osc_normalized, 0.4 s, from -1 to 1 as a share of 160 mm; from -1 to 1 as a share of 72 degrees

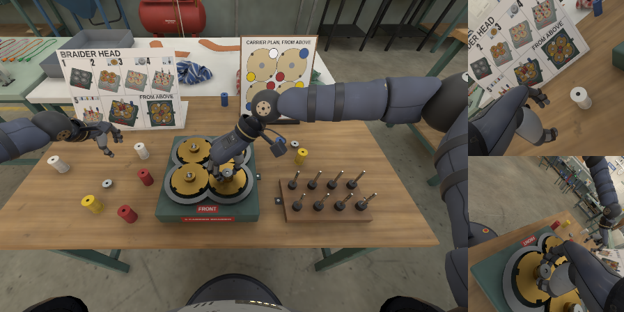R 428 20 109, 1 0 -100, -34 94 0, 25, tips 15 26 124, 24 66 126, 6 65 125, -10 40 65, -21 39 58. L 570 419 61, 0 0 -100, -100 -4 0, 50, tips 15 -14 124, 24 -79 126, 6 -79 125, -10 -40 66, -21 -39 59. Base. Head 0 52. Camera 126 0 571, 62 0 -78, 0 -100 0

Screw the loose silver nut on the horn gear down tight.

[-0.004, 0.003, 0.002, 0.001, -0.001, -0.171, 0.85, -0.004, -0.017, 0.005, 0.001, 0.004, 0.004, -0.002, 0.005, 0.004, 0.000, -0.001, -0.016, 0.001, 0.003, -0.010, 0.000, 0.000, 0.000, 0.000, 0.000, 0.000, -0.04, 0.000, 0.000, 0.000, 0.000, 0.000, 0.000, 0.000, 0.000, 0.000, 0.000, 0.000, 0.000, 0.000, 0.000, 0.000, 0.000, 0.000, 0.000, 0.000, 0.000]
